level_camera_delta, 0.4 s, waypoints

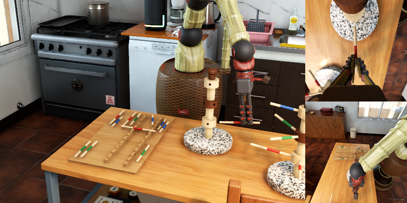R 375 659 1417, 13 99 -5, 34 1 94, 8. Base. Camera 795, 0 38 92, 100 0 0

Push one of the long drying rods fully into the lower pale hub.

R498501500500500500492 B500500500
